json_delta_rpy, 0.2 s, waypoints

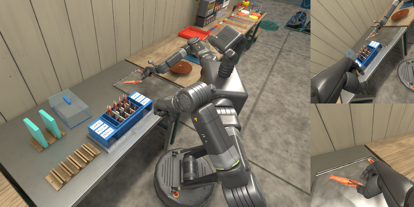R 453 -416 907, 59 19 -79, 31 -95 0, 11, tips 15 28 124, 15 65 125, 7 44 74, -10 40 66, -21 39 59. L 260 301 1237, 0 0 -100, -65 76 0, 9, tips 15 -30 124, 16 -65 126, 6 -43 74, -10 -40 66, -21 -40 59. Base. Camera 300 783 1753, 2 -73 -68, -99 -9 7

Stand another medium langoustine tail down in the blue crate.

{"right": {"position": {"x": 1.0, "y": 0.3, "z": -1.5}, "grip": 0.11, "thumb": {"thumb_x": -0.1, "thumb_y": -0.2, "thumb_z": 0.0}, "index": {"index_x": 0.1, "index_y": -0.7, "index_z": -0.3}, "middle": {"middle_x": 0.1, "middle_y": -0.1, "middle_z": -0.6}, "ring": {"ring_x": -0.1, "ring_y": 0.0, "ring_z": 0.1}, "little": {"little_x": 0.0, "little_y": -0.4, "little_z": -0.8}}, "left": {"thumb": {"thumb_x": -0.1, "thumb_y": 0.0, "thumb_z": 0.0}, "index": {"index_x": 0.6, "index_y": -0.2, "index_z": 0.0}, "middle": {"middle_x": 0.0, "middle_y": -0.1, "middle_z": 0.2}, "ring": {"ring_x": -0.1, "ring_y": -0.6, "ring_z": -0.5}, "little": {"little_x": 0.2, "little_y": 0.0, "little_z": -0.6}}}
